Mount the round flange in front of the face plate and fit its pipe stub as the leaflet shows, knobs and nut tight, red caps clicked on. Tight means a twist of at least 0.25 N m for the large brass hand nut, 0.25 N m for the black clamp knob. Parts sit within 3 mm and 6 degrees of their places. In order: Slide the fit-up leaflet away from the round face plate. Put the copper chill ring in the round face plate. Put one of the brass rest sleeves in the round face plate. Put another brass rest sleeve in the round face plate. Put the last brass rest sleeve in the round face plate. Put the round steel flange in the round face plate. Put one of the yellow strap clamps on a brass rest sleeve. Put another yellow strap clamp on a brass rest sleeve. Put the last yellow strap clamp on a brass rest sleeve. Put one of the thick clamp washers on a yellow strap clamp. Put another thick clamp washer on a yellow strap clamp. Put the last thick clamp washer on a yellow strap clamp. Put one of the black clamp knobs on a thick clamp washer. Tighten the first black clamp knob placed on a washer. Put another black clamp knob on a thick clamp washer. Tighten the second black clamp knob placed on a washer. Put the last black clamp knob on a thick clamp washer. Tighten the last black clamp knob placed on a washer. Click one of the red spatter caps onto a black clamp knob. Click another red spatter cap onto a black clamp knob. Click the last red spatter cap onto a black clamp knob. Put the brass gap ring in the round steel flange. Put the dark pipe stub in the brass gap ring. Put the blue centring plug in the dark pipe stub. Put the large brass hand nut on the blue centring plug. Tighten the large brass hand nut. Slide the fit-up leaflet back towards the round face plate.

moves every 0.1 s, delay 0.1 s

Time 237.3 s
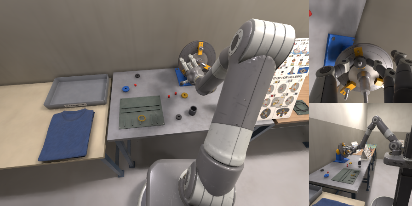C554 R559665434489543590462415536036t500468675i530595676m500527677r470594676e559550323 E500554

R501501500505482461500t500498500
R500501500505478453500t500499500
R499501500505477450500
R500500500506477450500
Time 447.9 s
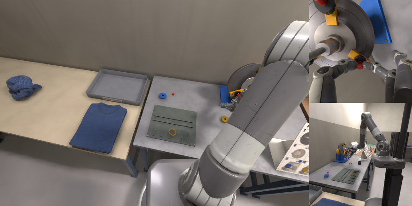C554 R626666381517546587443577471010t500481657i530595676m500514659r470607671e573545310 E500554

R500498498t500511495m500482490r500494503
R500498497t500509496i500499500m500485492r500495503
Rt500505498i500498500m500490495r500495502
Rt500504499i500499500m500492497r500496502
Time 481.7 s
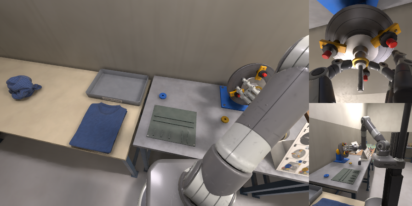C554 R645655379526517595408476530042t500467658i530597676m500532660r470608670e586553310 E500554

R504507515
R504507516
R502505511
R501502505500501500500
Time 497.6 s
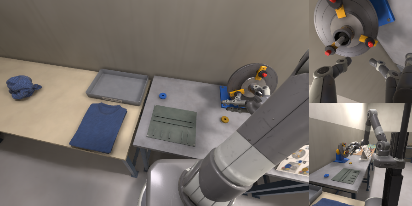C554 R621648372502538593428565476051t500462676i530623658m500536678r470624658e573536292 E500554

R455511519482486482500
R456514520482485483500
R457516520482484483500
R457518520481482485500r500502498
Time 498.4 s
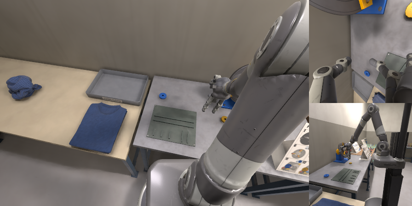C554 R581663389493581558494558419051t500462676i530625657m500536678r470623659e552532295 E500554

R469516516487484494500
R468518517487484494500
R465519517486482494500
R461520518485480494500
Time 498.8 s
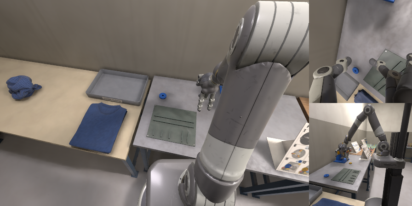C554 R567670396490592539520540411051t500462676i530625657m500536678r470623659e544538308 E500554

R459521520485480496500
R458521521485481497500
R457520520486481498500
R457519520487482500500
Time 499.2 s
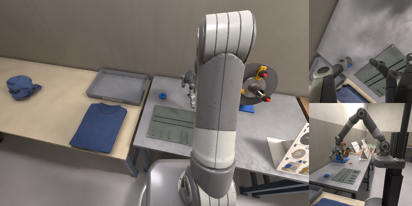C554 R548680404488598513549517415051t500462676i530625657m500536678r470623659e533550325 E500554

R457519520488483501500
R457519519489483502500
R458520517490485503500
R462521515492488503500
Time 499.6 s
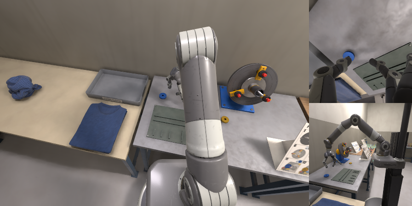C554 R529688412486599491570503429051t500462676i530625657m500536678r470623659e526567339 E500554

R472521511495491502500
R481520506497495502500
R490516502499498501500
R497511500500499501500
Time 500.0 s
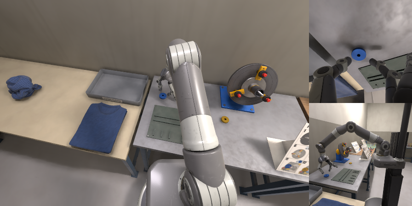C554 R518696416486597481578499437051t500462676i530625657m500536678r470623659e524577345 E500554

R499506500
R500503500
hold
hold
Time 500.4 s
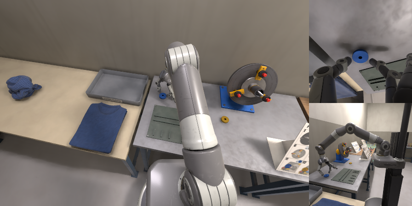C554 R517700416485597481578500438051t500462676i530625657m500536678r470623659e524579346 E500554

hold
Rt500494500m500506500
Rt500490500m500509500
Rt500491500
hold
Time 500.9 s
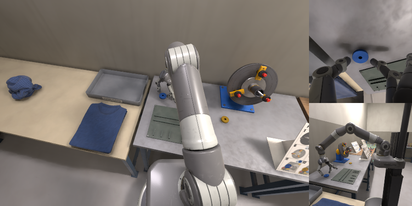C554 R517700416485597481578500438060t500458676i530625657m500541678r470623659e524579346 E500554

Rm500502500
hold
R500502499
R500509498
R500515497
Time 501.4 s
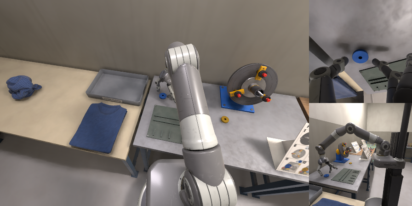C554 R517700416485597481578500438069t500452676i530625657m500545678r470623659e524579346 E500554

R500515498
R500510499
hold
R500501500
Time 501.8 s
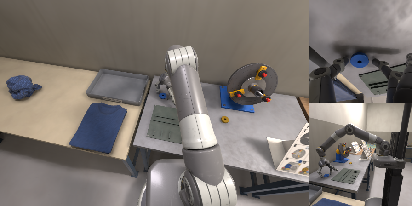C554 R517706415485597481578500438069t500452676i530625657m500545678r470623659e524582347 E500554

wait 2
Rt500505500m500495500r500502498
hold
Rt500505500m500495500
Rt500505500m500495500
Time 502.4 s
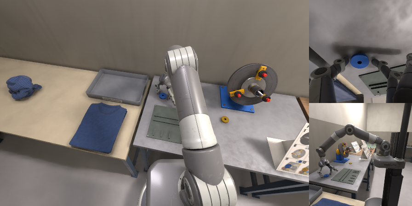C554 R517706415485597481578500438062t500456676i530625657m500541678r470622659e524582347 E500554

Rt500505500m500495500
Rt500505500m500495500
Rt500505500m500495500
Rt500501500m500495500
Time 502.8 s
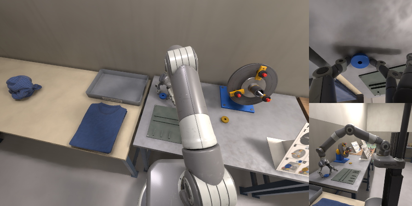C554 R517706415485597481578500438051t500461676i530625657m500535678r470622660e524582347 E500554

Rt500503499i500499501m500495499r500502498
Rt500508498i500495504m500488497r500499501
Rt500513497i500493506m500482495r500495504
Ri500492506r500492506
Rt500513497i500492506m500482495r500492506
Ri500492506r500492506
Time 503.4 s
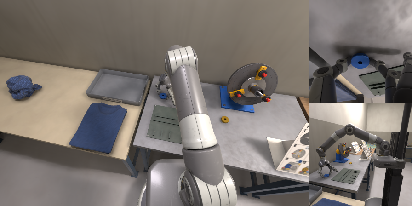C554 R517706415485597481578500438049t500462676i530617663m500534678r470615665e524582347 E500554

Ri500492505r500492505
Ri500492505r500493504
Ri500492505
R500497500i500492505r500494503
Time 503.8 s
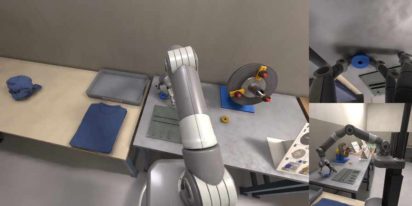C554 R517706415485597481578500438049t500462676i530608669m500534678r470606671e524582347 E500554

R500489500i500492504r500493504
R502482498501500500500i500491504r500493503
R508479495502501500500
R516479492502502499500r500496501
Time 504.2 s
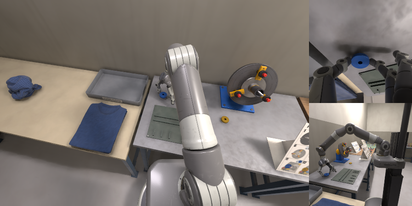C554 R518701414485597482578501438049t500462676i530597675m500534678r470598675e524577345 E500554

R526478487504503499500e513468483
R535477482507505500500
R541477478508506500500
R541479477509506499500
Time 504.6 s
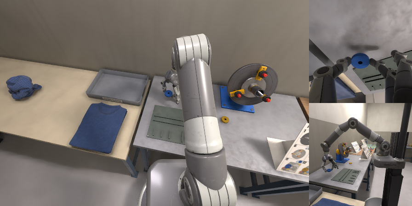C554 R528693409485598490575505434049t500462676i530595676m500534678r470595676e529565338 E500554

R541480477510506499500
R542480476510507500500
R542481476510507500500
R541482476511507500500
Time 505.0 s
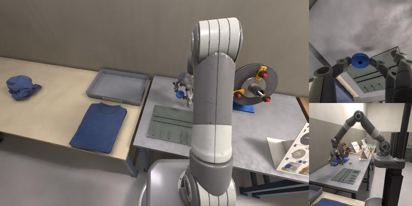C554 R549683398485598509567517428049t500462676i530595676m500534678r470595676e540546321 E500554

R541482476512508500500
R542481475512509501500
R542482475512509502500
R541482475513509502500
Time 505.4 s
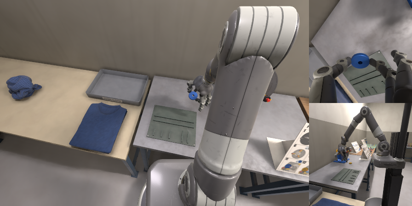C554 R568674388486595529557532424049t500462676i530595676m500534678r470595676e550536304 E500554

R540481475514508502500
R541481475514508503500
R541481475514508503500
R541481476514508503500
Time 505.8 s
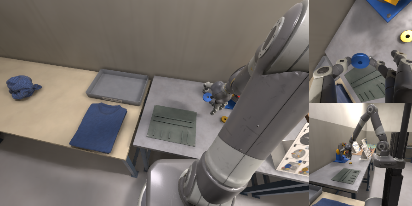C554 R586666378488586550546550426049t500462676i530595676m500534678r470595676e558531289 E500554

R540481477514508504500
R540481477514507504500
R541481478513506504500
R542481479512506504500
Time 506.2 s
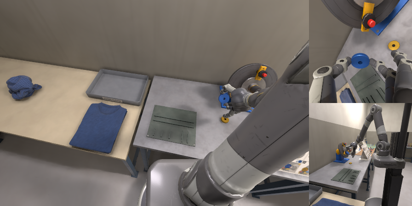C554 R604657367490572568534567434049t500462676i530595676m500534678r470595676e563530282 E500554

R542481479512506504500
R542482480512506505500
R543483481511505505500
R542484484510504504500
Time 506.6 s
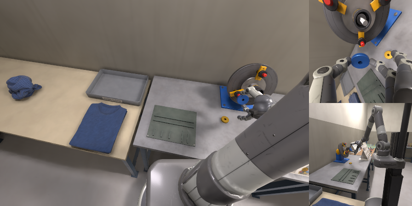C554 R623648359493558581524580445049t500462676i530595676m500534678r470595676e571532280 E500554

R537487488509503503500
R531491493507503502500
R523495499505502502500
R515499504
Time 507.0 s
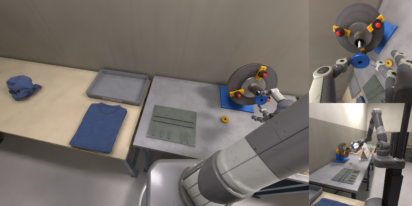C554 R639643355494548587518587453049t500462676i530595676m500534678r470595676e580536281 E500554

R508502507501501500500
R503503508
hold
hold
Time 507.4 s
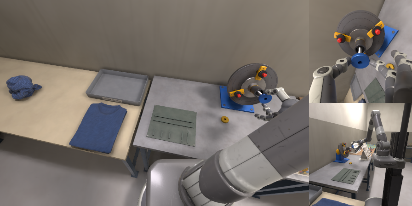C554 R642644357494547588517588455049t500462676i530595676m500534678r470595676e582537282 E500554

hold
hold
hold
R500499501
R501499503500501500500
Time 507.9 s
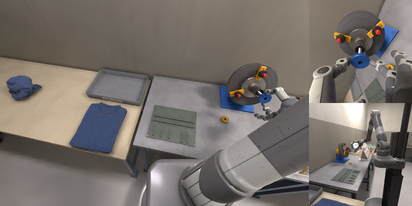C554 R642644357495547588517588455049t500462676i530595676m500534678r470595676e582537282 E500554

R501499504
R501501505
R501502505
R501502505
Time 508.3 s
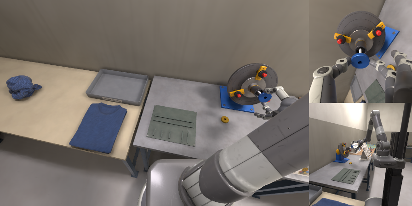C554 R642644359496547588516588454049t500462676i530595676m500534678r470595676e582538283 E500554

R501502505
R500502505
R500502505
hold
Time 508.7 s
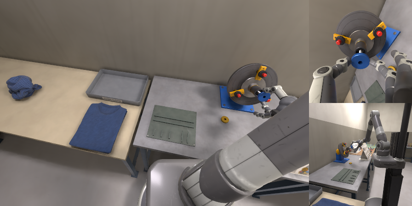C554 R643645361495547588516588454049t500463675i530595676m500535678r470595676e583538284 E500554

hold
R500499500
hold
hold
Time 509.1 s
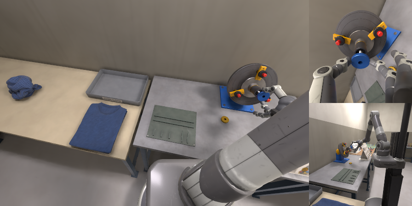C554 R643645362496547588516588454049t500463675i530595676m500535678r470595676e583538285 E500554

R500500501
R501503506
R503505512
R503507515
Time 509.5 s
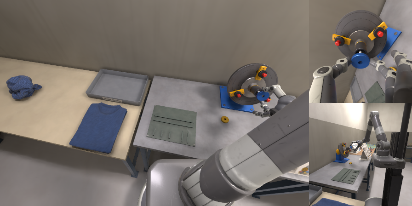C554 R643646364496547588516588454049t500463675i530595676m500535678r470595676e584539285 E500554

R503506515
R502505512
R502503508
R501501504
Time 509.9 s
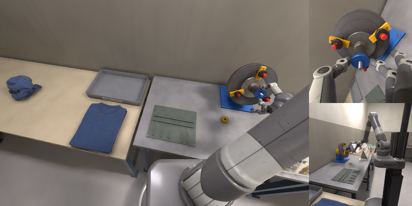C554 R644649370495547588516588454049t500463675i530595676m500535678r470595676e586542289 E500554

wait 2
Rt500508499m500485497
Rt500503499m500495499
Rt500499500m500501500
Rt500498500m500502500
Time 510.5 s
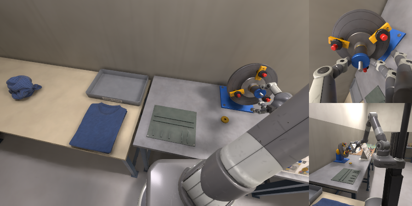C554 R645649370496547588516588454050t500463675i530595676m500537678r470595676e586542289 E500554

Rt500496500m500502500
Rt500495500m500503500
Rt500495500i500514493m500503500r500513493
Ri500520489m500503500r500520489
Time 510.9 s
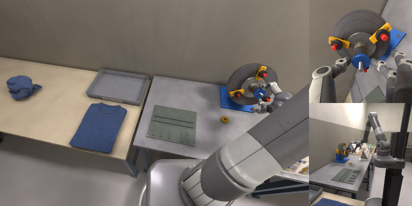C554 R645649370496547588516588455057t500459675i530595676m500540678r470595675e586542289 E500554

R499500499m500501500
R498496491i500514490r500516489
R496492483i500512491r500511492
R494493481499501501500r500508493
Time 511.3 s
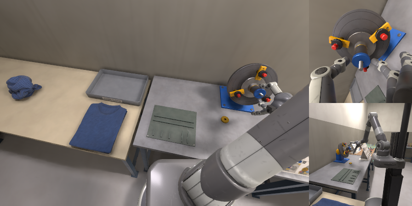C554 R644648367496547588516588454061t500457675i530617663m500542678r470618662e584540287 E500554

R492496485498501502500i500505496
R486504488495502506500r500501499
R478511489491504511500r500505496
R470519490485508516500r500505496
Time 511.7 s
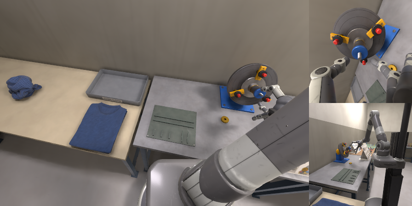C554 R639648361495552586508586449061t500457675i530624658m500542678r470621661e579537285 E500554

R467526492480512520500
R472528494478514520500
R479527495479514519500r500501499
R484527497479515517500
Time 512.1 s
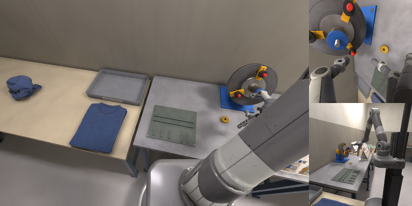C554 R626660357491572569474565429061t500457675i530624657m500542678r470623658e572534288 E500554

R487528499479516515500
R489530502479517513500
R493534506478519512500
R495538510478520511500
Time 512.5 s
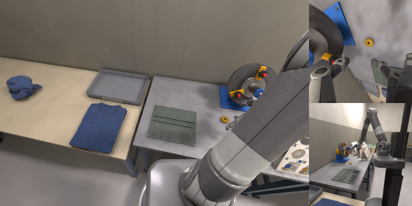C554 R620673356488588546444532424061t500457675i530624657m500542678r470623658e570539300 E500554

R495541514480519509500
R496542516482516506500
R497537514487511503500
R498530511493507501500
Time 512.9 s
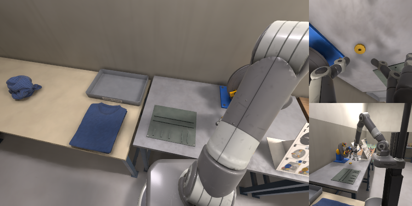C554 R618691362485596523423503436061t500457675i530624657m500542678r470623658e569552321 E500554

R498520506
R499512502500501500500
R500505500
R500502500
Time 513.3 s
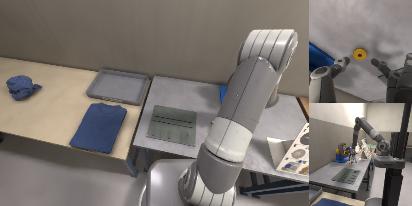C554 R618699364485597520420500440061t500457675i530624657m500542678r470623658e570557326 E500554

hold
hold
hold
R500508498
R501516498499500500500
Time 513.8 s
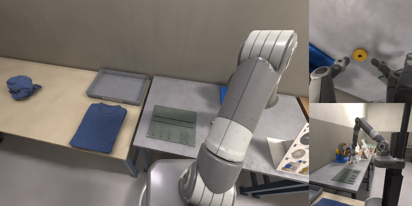C554 R618700364485597520420500440061t500457675i530624657m500542678r470623658e570557326 E500554

R501516499
R500512501
hold
R499501500
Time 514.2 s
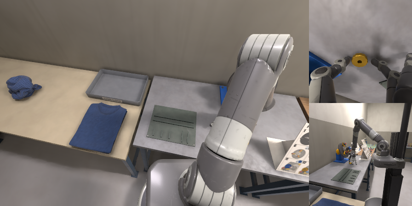C554 R618706364485597519420499440061t500457675i530624657m500542678r470623658e572561329 E500554

hold
R500500500
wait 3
R501500500
hold
R500500500
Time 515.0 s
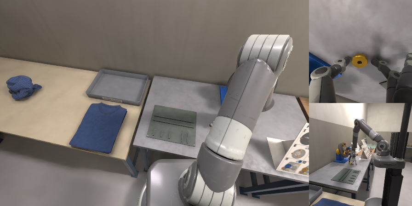C554 R618706364485597519420500440061t500457675i530624657m500541678r470623658e572561329 E500554

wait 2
Rt500505500m500495500
hold
Rm500495500
Rt500504500m500495500
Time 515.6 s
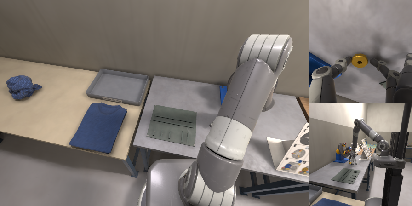C554 R618706364485597519420500440054t500460676i530624657m500538678r470623658e572561329 E500554

Rt500504500m500495500
Rt500504500m500495500
Rt500499500m500495500
Rm500499500
Rt500505499i500498501m500493498r500500499
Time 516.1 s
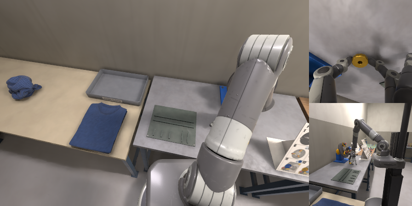C554 R618706364485597519420500440047t500462676i530624657m500532678r470623658e572561329 E500554

Rt500511498i500495504m500485496r500497503
Rt500515497i500493506m500479494r500493506
Ri500492506m500480494r500492506
Rt500514497i500492506m500479494r500491506
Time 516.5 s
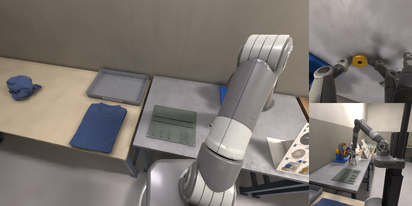C554 R618706364485597519420500440043t500464675i530617663m500530678r470616664e572561329 E500554

Ri500492506r500493505
Ri500492505r500492505
Ri500492505r500492505
Ri500492505
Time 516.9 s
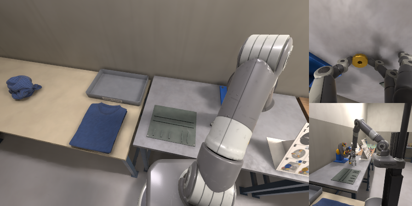C554 R618706364485597519420500440043t500464676i530607670m500530678r470606671e572561328 E500554

Ri500492505r500495503
R500494500i500492504r500496502
R500483500
R502472498502495498500
